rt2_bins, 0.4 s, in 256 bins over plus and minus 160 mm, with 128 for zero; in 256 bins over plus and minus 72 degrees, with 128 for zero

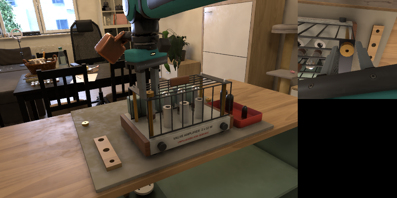R 531 -222 214, 0 0 -100, 7 100 0, 34. Camera 146 177 399, 65 -67 -35, -73 -68 -6

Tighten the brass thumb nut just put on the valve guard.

0 128 128 128 128 128 214 176
